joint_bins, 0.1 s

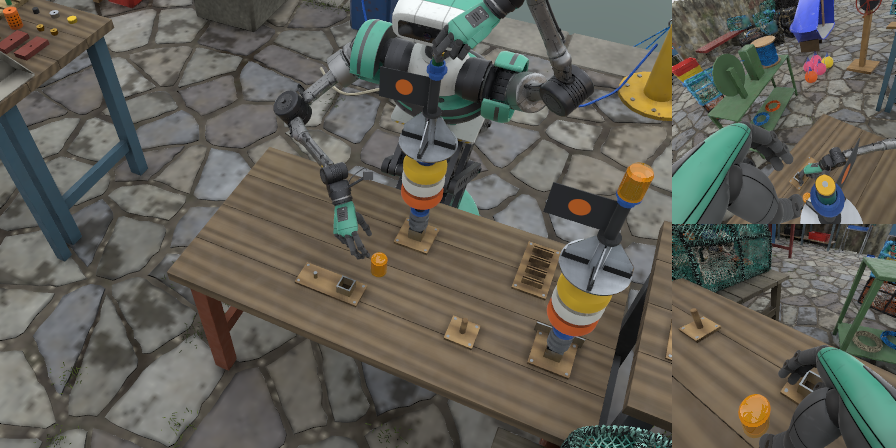R joints 60 43 -59 107 54 -49 51, 545 -15 118, -13 49 -86, 97 26 0, 67, tips 14 6 125, 24 88 126, 6 88 125, -10 40 66, -21 39 59. L joints 145 36 -55 75 114 -107 41, 400 108 705, -17 -32 -93, -87 49 -1, 35, tips 15 -21 124, 24 -72 125, 7 -72 125, -10 -40 64, -22 -39 59. Torso joints 136. Base. Camera 1598 433 1523, -58 -30 -76, -44 90 -2

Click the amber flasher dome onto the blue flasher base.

128 128 128 128 129 128 128 178 128 128 128 128 128 128 128 128 128 128 128 128 128 128 128 121 131 127 125 124 131 118 94 128 128 128 128 128 128 128 128 128 128 128 128 128 128 128 128 128 128 128
